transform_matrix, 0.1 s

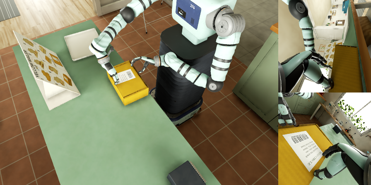R 571 2 908, 0 1 -100, -5 100 1, 49, tips 13 9 104, 18 69 106, 3 72 106. L 420 4 910, 84 -2 -54, -38 70 -61, 46, tips 6 -12 103, 18 -70 105, 4 -70 105. Base. Camera 802 668 1775, -29 -48 -83, -85 53 -1
right matrix: -0.999 -0.054 0.001 0.571 -0.054 0.998 0.011 0.002 -0.002 0.011 -1.000 0.908; gripper: 0.049; thumb: 0.013 0.009 0.104; index: 0.018 0.069 0.106; middle: 0.003 0.072 0.106
left matrix: -0.388 -0.378 0.841 0.420 -0.714 0.700 -0.015 0.004 -0.583 -0.606 -0.541 0.910; gripper: 0.046; thumb: 0.006 -0.012 0.103; index: 0.018 -0.070 0.105; middle: 0.004 -0.070 0.105
base: 0.000 0.000 0.000

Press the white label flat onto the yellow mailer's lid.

right matrix: -0.999 -0.051 -0.003 0.572 -0.051 0.999 0.000 0.002 0.003 0.000 -1.000 0.903; gripper: 0.050; thumb: 0.013 0.009 0.105; middle: 0.003 0.071 0.107
left matrix: -0.519 -0.259 0.814 0.414 -0.496 0.867 -0.040 0.009 -0.696 -0.424 -0.579 0.898; gripper: 0.072; thumb: 0.015 0.013 0.100; index: 0.017 -0.070 0.105
